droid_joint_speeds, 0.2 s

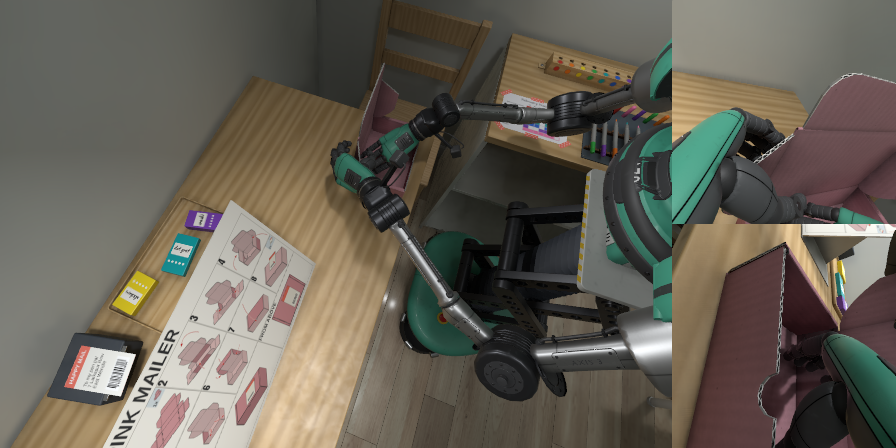R joints 15 21 -25 99 34 -54 -51, 519 -101 814, 43 -14 -89, 39 92 5, 96, tips 11 -11 122, 21 104 125, 4 107 125, -13 107 121, -30 92 108. L joints 31 23 -37 91 53 -34 47, 568 -23 941, 6 -85 -52, -100 -3 -6, 40, tips 15 -19 125, 21 -74 126, 4 -74 125, -13 -75 122, -28 -77 109. Torso joints 304. Base. Camera 472 417 1570, 11 -36 -93, -93 -36 2

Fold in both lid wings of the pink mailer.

[0.00, 0.00, 0.00, 0.02, -0.01, -0.02, 0.01, 0.10, 0.000, 0.000, 0.000, 0.000, 0.000, 0.000, 0.000, 0.000, 0.000, 0.000, 0.000, 0.000, 0.006, 0.008, -0.004, -0.05, 0.41, 0.01, 0.18, 0.47, 0.06, -0.18, 0.58, 0.000, 0.000, 0.000, 0.000, 0.000, 0.000, 0.000, 0.000, 0.000, 0.000, 0.000, 0.000, 0.000, 0.000, 0.000, -0.005, 0.000, 0.000, 0.00]
